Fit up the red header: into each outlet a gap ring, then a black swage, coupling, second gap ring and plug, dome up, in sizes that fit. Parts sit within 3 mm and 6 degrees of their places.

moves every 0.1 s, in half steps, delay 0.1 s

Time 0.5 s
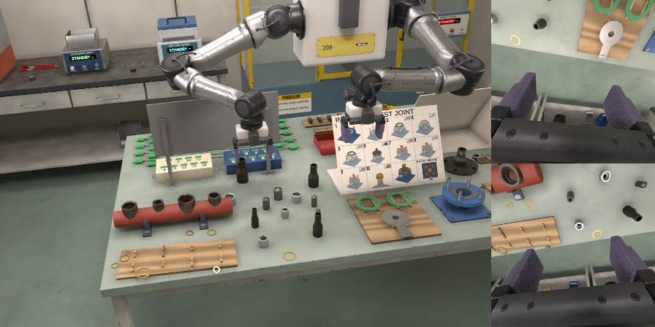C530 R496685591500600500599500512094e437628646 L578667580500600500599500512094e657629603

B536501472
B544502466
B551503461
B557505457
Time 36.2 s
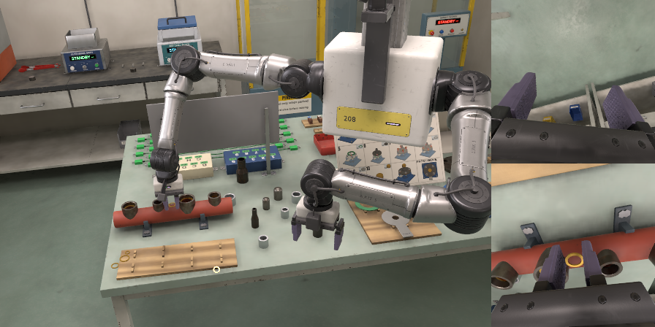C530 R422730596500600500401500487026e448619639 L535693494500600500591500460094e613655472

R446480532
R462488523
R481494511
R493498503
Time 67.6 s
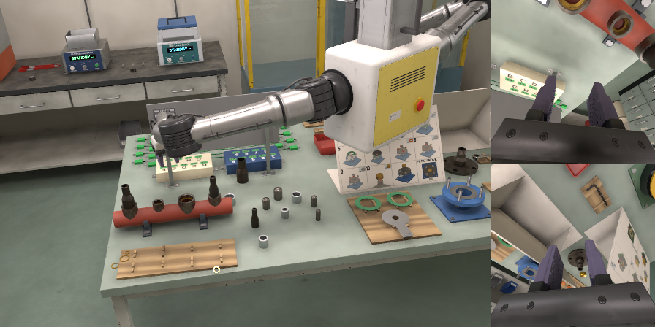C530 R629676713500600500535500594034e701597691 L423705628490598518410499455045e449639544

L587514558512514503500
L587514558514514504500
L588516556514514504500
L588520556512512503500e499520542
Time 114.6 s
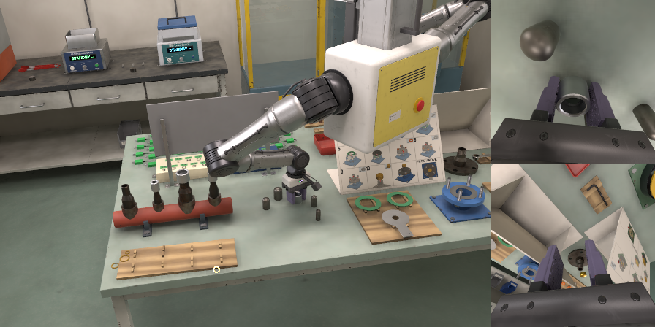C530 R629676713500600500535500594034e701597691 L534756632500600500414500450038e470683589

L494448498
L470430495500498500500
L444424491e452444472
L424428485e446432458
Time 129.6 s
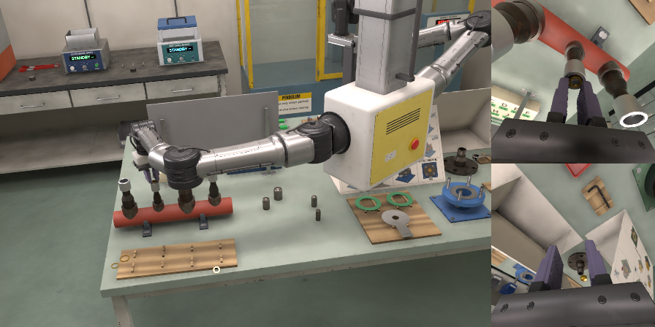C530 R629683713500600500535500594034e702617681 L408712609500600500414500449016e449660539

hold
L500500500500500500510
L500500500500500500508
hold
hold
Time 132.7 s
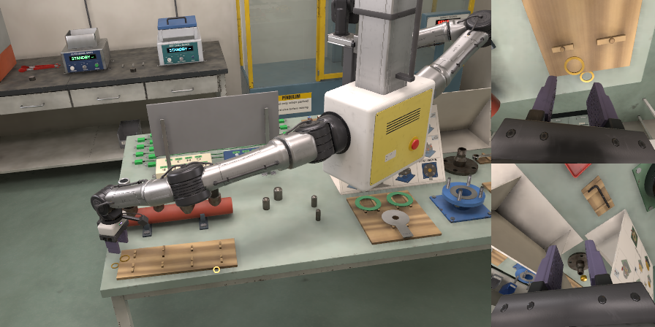C530 R629683713500600500535500594034e702617682 L384743559500600500475500403044e453667527

L500538500
L502546501
L500542500
L500532500
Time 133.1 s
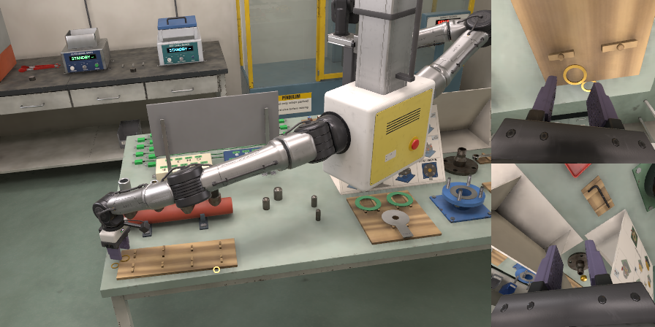C530 R629683713500600500535500594034e702617682 L384751559500600500475500403044e453670530

L500520500
L499510502
hold
hold
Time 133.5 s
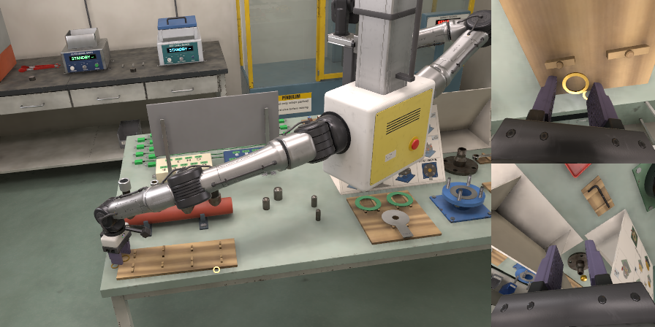C530 R629683713500600500535500594034e702617682 L384755559500600500475500403044e452673532

L500500500502500501485
hold
hold
hold
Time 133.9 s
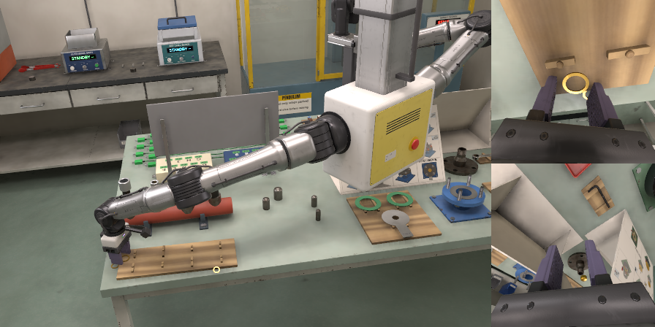C530 R629683713500600500535500594034e702617681 L384755559500600501475501403044e452673532

hold
hold
L500502500
hold
L500502500500500500496
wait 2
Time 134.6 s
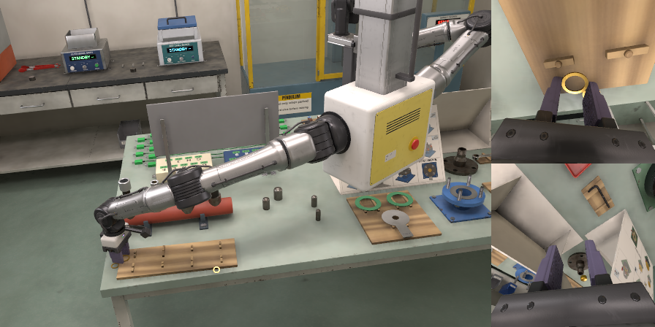C530 R629683713500600500535500594034e702617681 L384755559500600500475500403032e452673532

L502476501
L507448507500502500500
L523428524500510500500
L540424545500516500500
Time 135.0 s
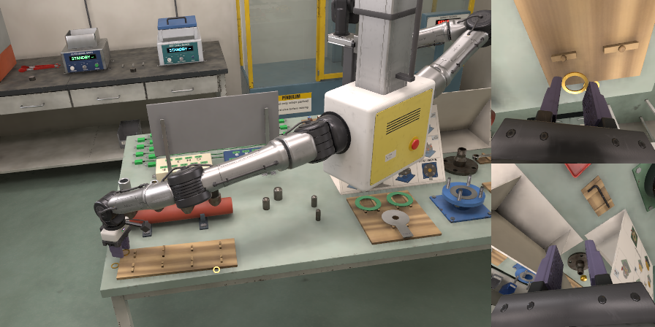C530 R629683713500600500535500594034e702617682 L385748560500600500473500404032e453670529

L553424558500520500500
L558428561499522497500
L557428563499522497500
L557428563500522500500
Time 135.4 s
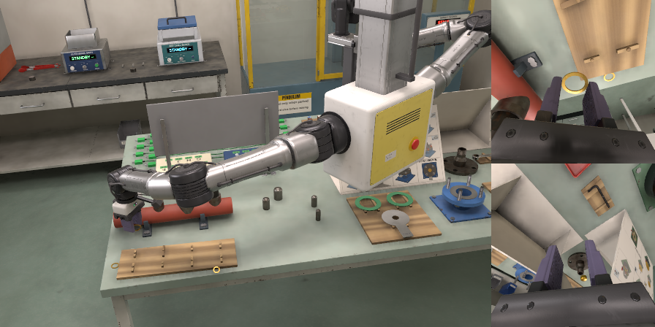C530 R629683713500600500535500594034e702617681 L397731573500600500459500409032e456663521

L557428563500522500500
L559430564501522498500
L559430564501522498500
L559430564501524498500e489486517
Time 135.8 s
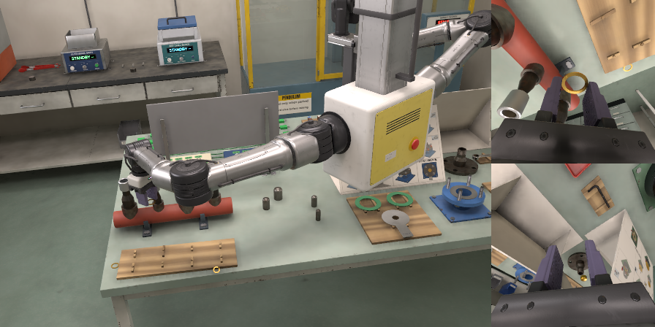C530 R629683713500600500535500594034e702617682 L409715586499600501444500417032e456661519

L561434568499524497500e487486525
L562440570499524497500e484490533
L564454571500526500500e482494536
L564466567500524500500e484494540
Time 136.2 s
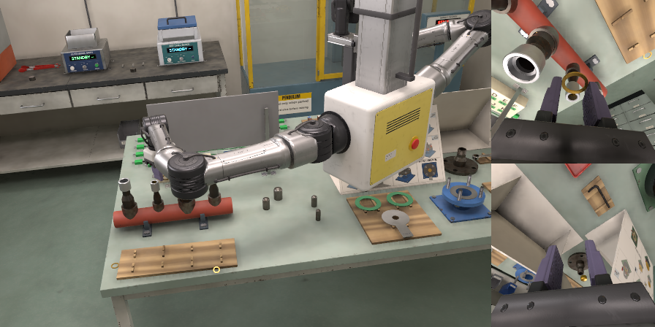C530 R629683713500600500535500594034e702617682 L422701601500600501430500428032e454658524

L553478555501520498500e488494537
L536488540501514498500e492496528
L518494521e498496515
L506498506500502500500
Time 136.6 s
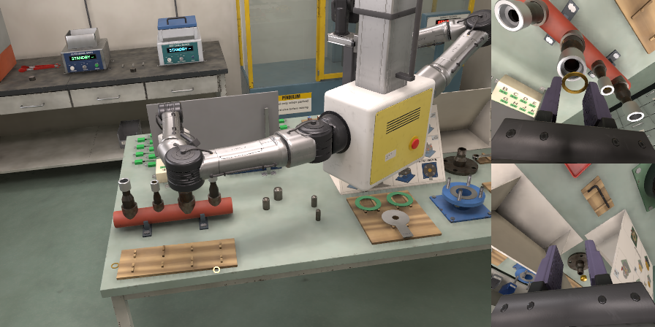C530 R629683713500600500535500594034e702617682 L432697612500600501421501438032e451657531

hold
L500500500
L500502500
L502518501
L502532501
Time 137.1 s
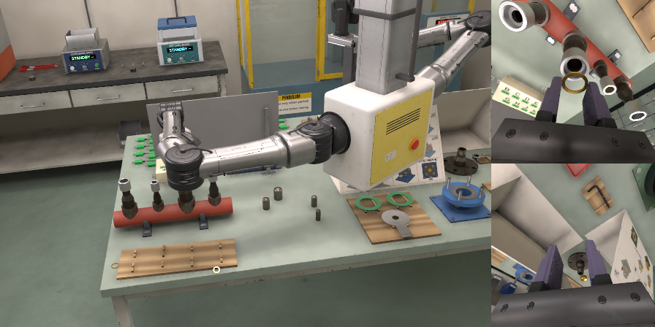C530 R629683713500600500535500594034e702617681 L433697612500600501421501438032e451657532

L500534500
L500528500
L500518500
L500510500
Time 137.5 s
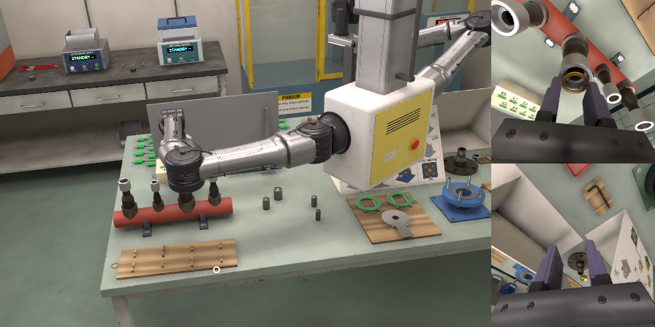C530 R629683713500600500535500594034e702617681 L433704612500600501421501438032e451658532

L500506500
hold
hold
L500500500500500500510
L500500500500500500508
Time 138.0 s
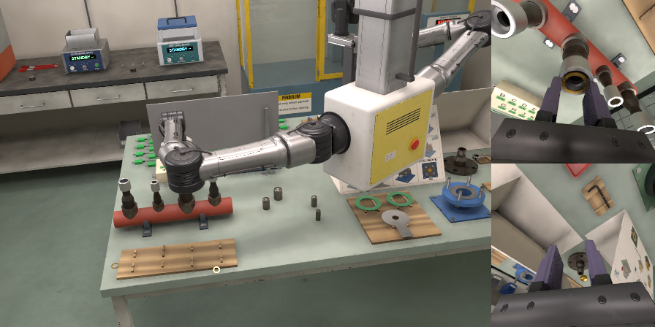C530 R629683713500600500535500594034e702617681 L433705612500600501421501438032e451659532

hold
hold
hold
hold
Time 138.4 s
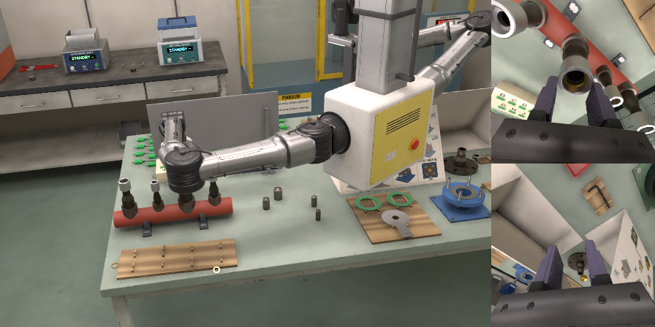C530 R629683713500600500535500594034e702617681 L433705612500600501421501438040e451659532

hold
hold
L496482495500498500497
L487468487500494500500
L466478464502482501500
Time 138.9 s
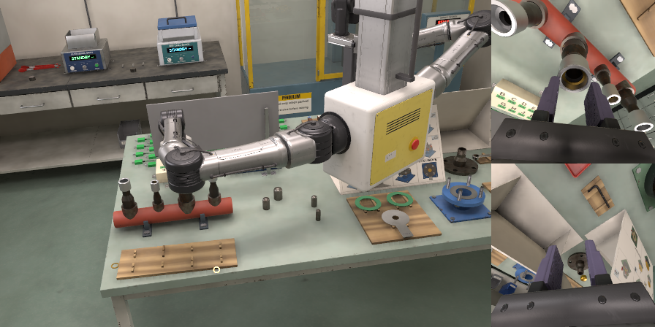C530 R630683713500600500535500594034e702617681 L432703612500600501422501437037e451658532

L447500442503472502500
L439518432503466502500
L439530432502464504500
L438540434502466504500
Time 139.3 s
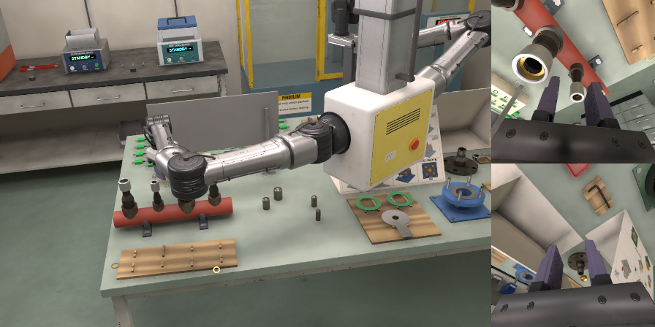C530 R629683713500600500535500594034e702617681 L421704599498600503437501422037e454658524

L439546435502468504500
L439550435501468503500
L443554437500468504500
L443558440501468506500
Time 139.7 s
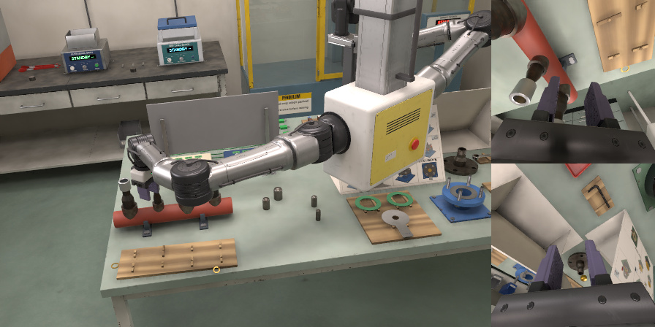C530 R629683713500600500535500594034e702617681 L407714585496600503459501409037e457660518

L443558440502468504500
L444558438501470503500
L443558440500470504500
L443558440501470506500
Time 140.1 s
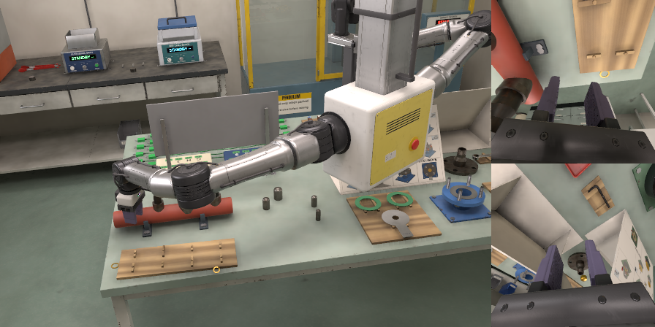C530 R629683713500600500535500594034e702617681 L395727571493600502481500402037e458661517

L445558441501470506500
L447556442500470504500e486512526
L451552447500472504500
L459538460500478504500
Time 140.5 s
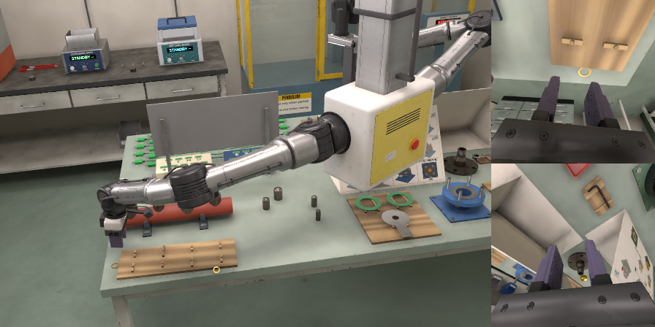C530 R629683713500600500535500594034e702617681 L383740558489599500504500400037e456664521

L472530470499486502500
L485516486499492502500
hold
hold
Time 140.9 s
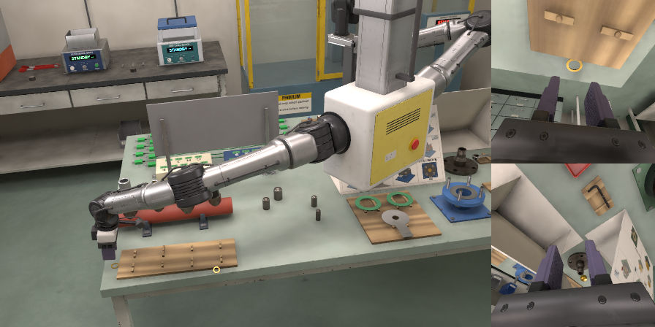C530 R629683713500600500535500594034e702617681 L378745552488599498514500401037e454667525

hold
L496522500502506489500
L492544502503512481500
L492550505502512482500
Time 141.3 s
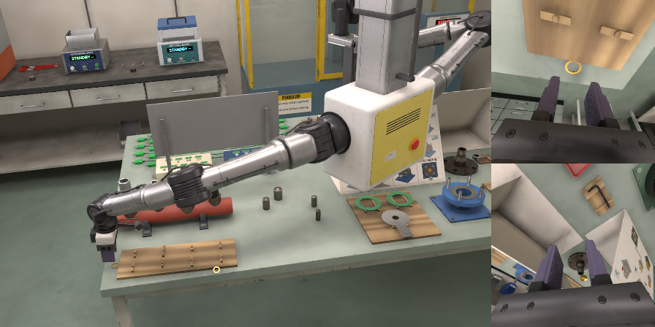C530 R629683713500600500535500594034e702617681 L377748552493600499511500401037e453669528

L498544503502506489500
L501534498500502496500
L499522497
L498510499
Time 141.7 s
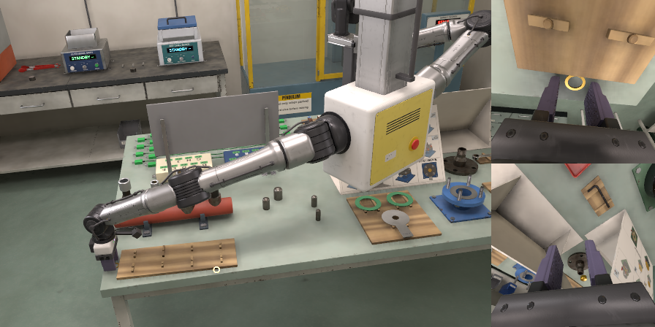C530 R629683713500600500535500594034e702617681 L377757552500600501507501400037e451678540

hold
hold
L499502502500500500485
hold
hold
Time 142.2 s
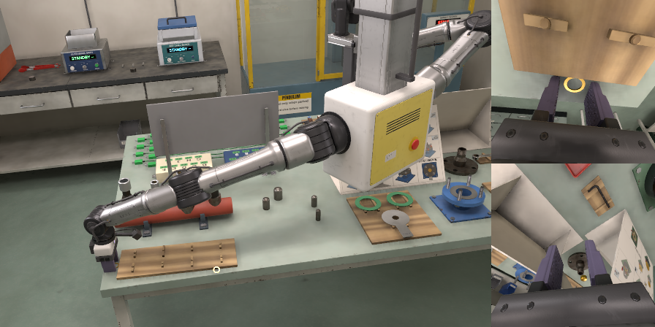C530 R629683713500600500535500594034e702617681 L377757552500600500507500400037e451679541

hold
hold
hold
hold
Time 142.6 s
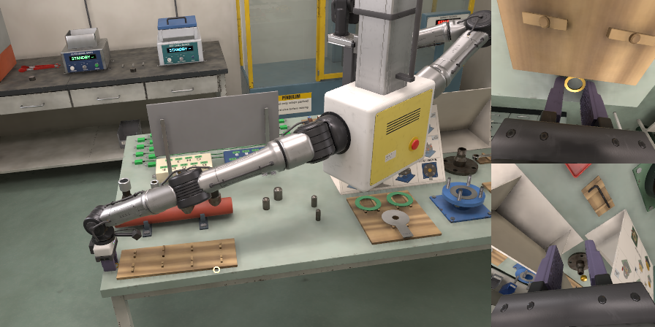C530 R629683713500600500535500594034e702617681 L377757552500600500507500400025e451679541

hold
L502500501500500500496
hold
hold
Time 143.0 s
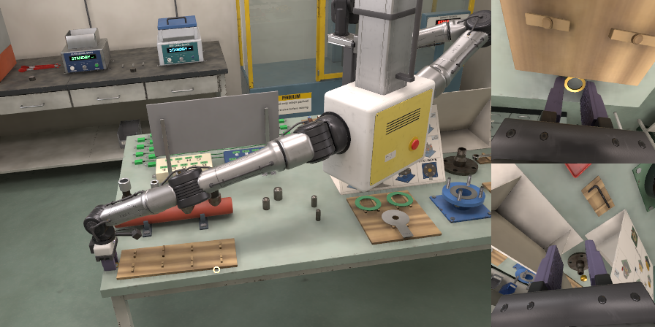C530 R629683713500600500535500594034e702617681 L377757553500600500507500400025e451679541

hold
hold
L499500497
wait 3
L493494503
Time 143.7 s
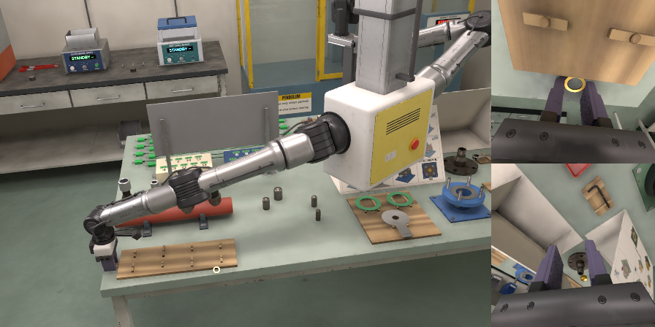C530 R629683713500600500535500594034e702617681 L377757552500600500507500400025e451679541

L488484504
L483476508
L483472508
L490462508500502500500
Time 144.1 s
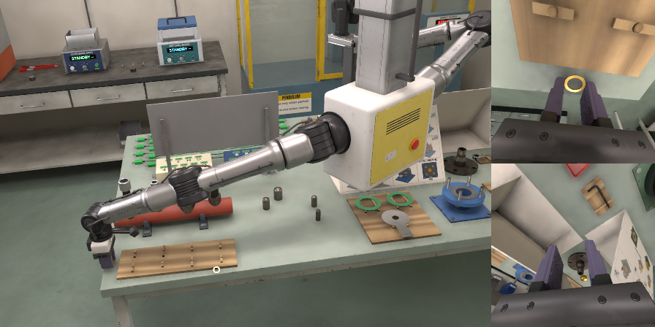C530 R629683713500600500535500594034e702617681 L374754553500600500507500400025e450679544

L497450512500506500500
L505434529500512500500
L511422550500520500500
L513418561500526500500e496450481
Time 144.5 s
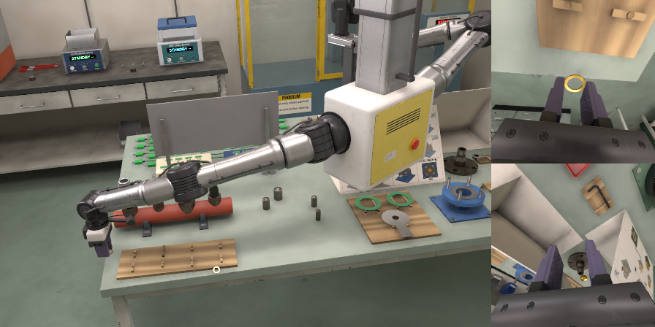C530 R629683713500600500535500594034e702617681 L374743557500600500502500400025e450672541

L513420565501526498500
L512420567501526498500
L514420564500526500500
L513420565500526500500
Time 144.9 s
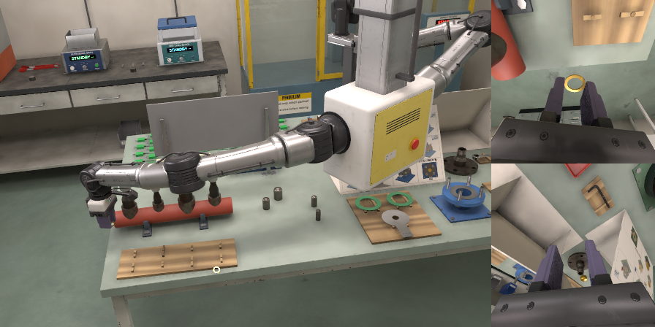C530 R629683713500600500535500594034e702617681 L376725571500600500483500402025e449663538

L513422565500526500500
L514426571500528500500
L515432573500530500500
L514448578500532500500
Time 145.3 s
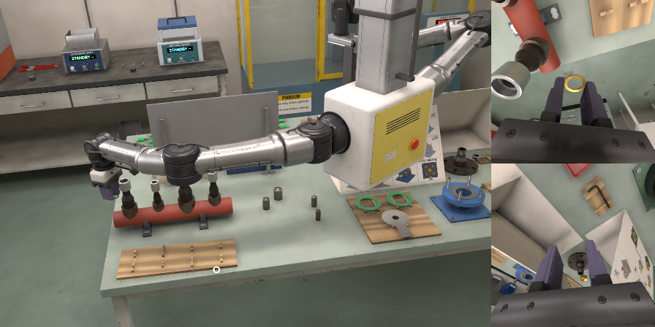C530 R629683713500600500535500594034e702617682 L379708586499600500463500407025e448658542

L515466576501530498500
L512480562500526500500e496486540
L507490545500518500500e500488531
L505496522500508500500
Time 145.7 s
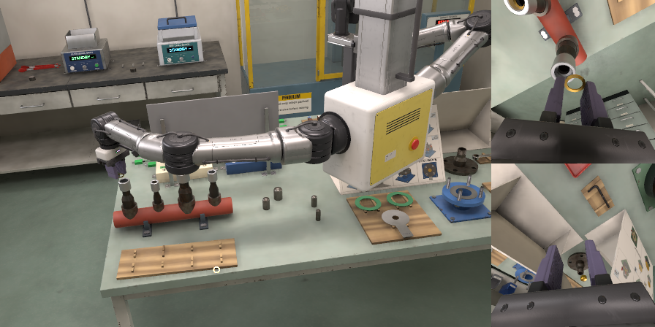C530 R629683713500600500535500594034e702617681 L382699602500600501443500418025e447654551

hold
L500500500
hold
L500502500
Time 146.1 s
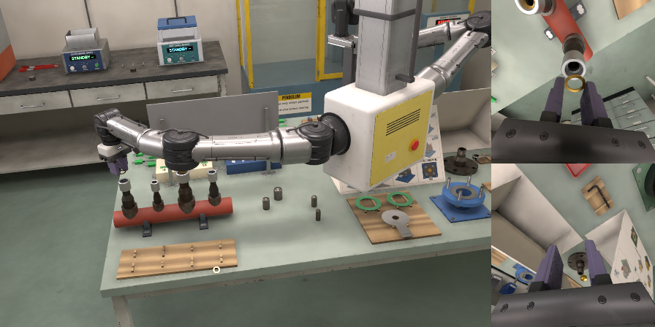C530 R629683713500600500535500594034e702617681 L383699604500600501440500420025e447654553

L500518500
L499534502
L501536503
L501526503
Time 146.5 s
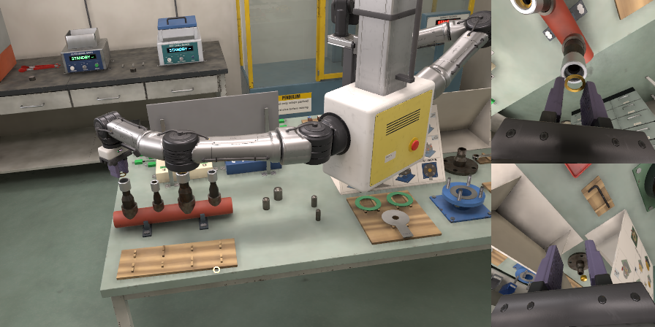C530 R629683713500600500535500594034e702617681 L382703605500600500440500420025e447655553

L500518500
L500510500
L500504500
hold
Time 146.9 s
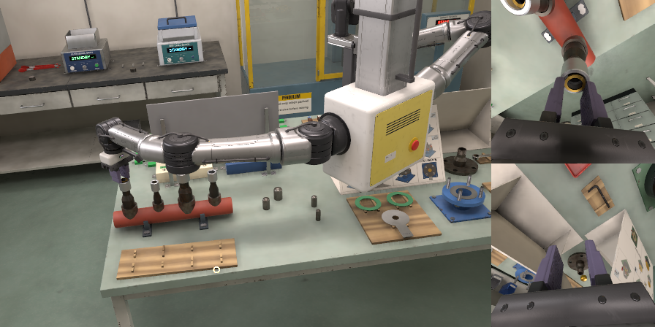C530 R629683713500600500535500594034e702617681 L383707605500600501440500420025e447657554

hold
L500500500500502500510
L500500500500502500508
hold
hold
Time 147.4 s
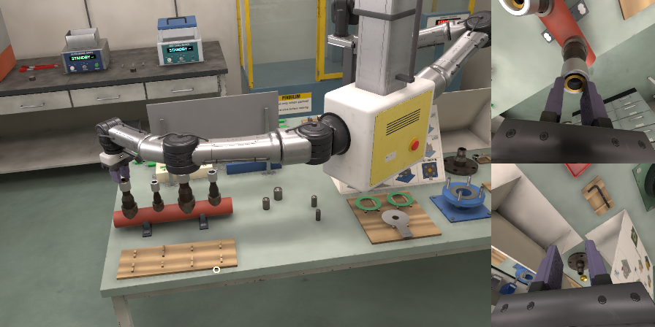C530 R629683713500600500535500594034e702617681 L383707605500600501439500420025e447657554

hold
hold
hold
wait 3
L506486494498494499500
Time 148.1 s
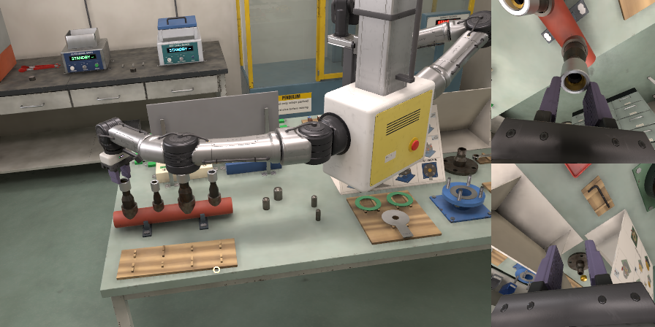C530 R629683713500600500535500594034e702617681 L383707605500600501439500420033e447657554

L515474488498488496500
L529476473499478494500
L541488462497468493500
L550498456496464491500
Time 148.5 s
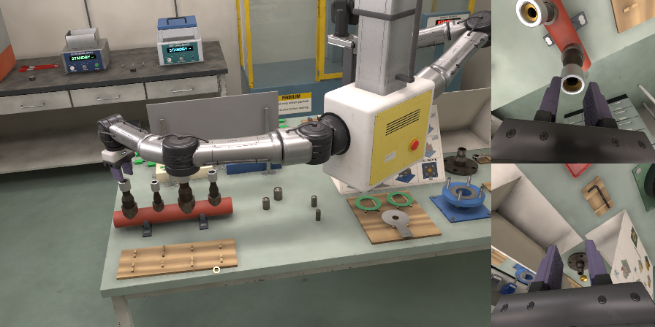C530 R629683713500600500535500594034e702617681 L387703601502600500450501413033e447656549

L550504458498464489500
L550512458498462489500e513502442
L550520458498462489500e518500442
L549526457499464490500
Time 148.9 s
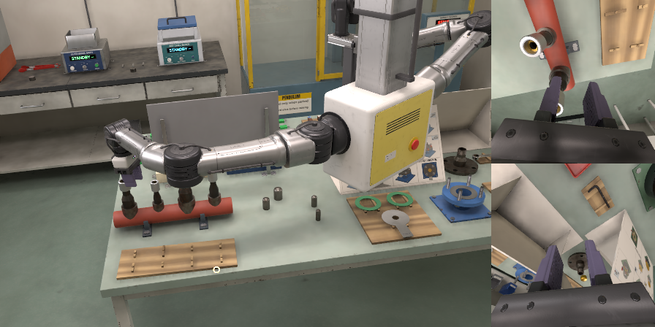C530 R629682713500600500535500594034e702617681 L398704592510600499477501403033e450656535

L549528457499464490500
L550528458500462488500
L549528460502462489500
L548528462502464489500
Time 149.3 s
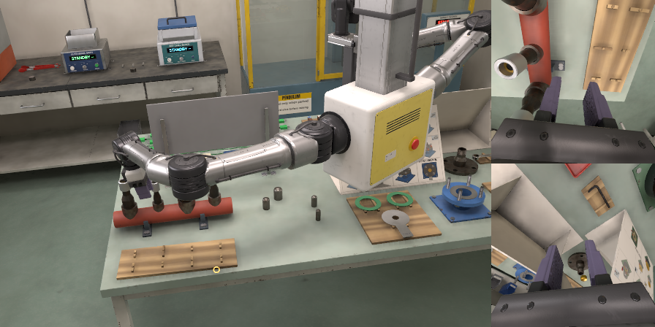C530 R629683713500600500535500594034e702617682 L409710583517599503505502400033e455658522

L549526460502464489500
L547526459504464490500
L547528459504464490500
L548528462504462490500
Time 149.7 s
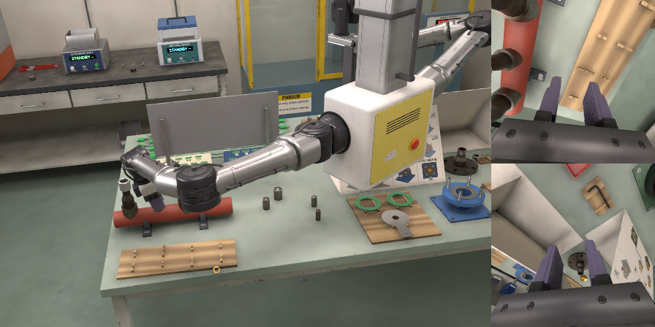C530 R629683713500600500535500594034e702617681 L420716574522597511532503405033e462659510

L548526462505462492500
L546526461507464493500e548502447
L546526461507464493500e548504450
L546526461507464493500e551502450
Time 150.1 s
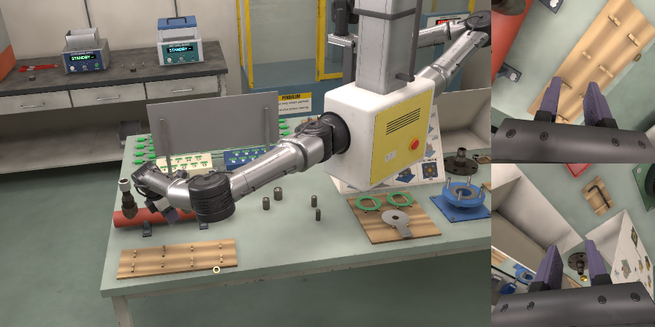C530 R629683713500600500535500594034e702617681 L430722566523595521558504419033e471659498

L546528461507464493500
L545528462507464493500
L546528461507462493500
L546526461508462495500
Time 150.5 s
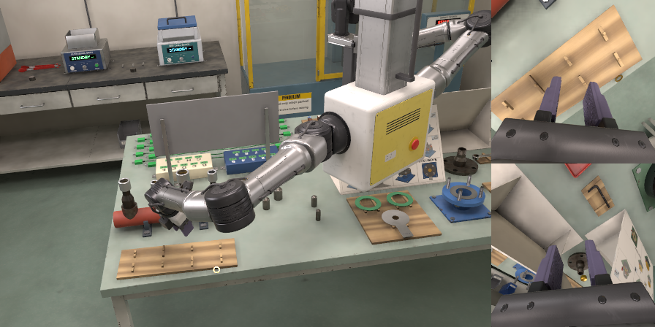C530 R629683713500600500535500594034e702617681 L440728557521592532579504438033e482658487

L544526461509464496500e563500457
L544526461509464496500e564502460
L544526461509464496500e566500464
L544526461509464496500e566498466
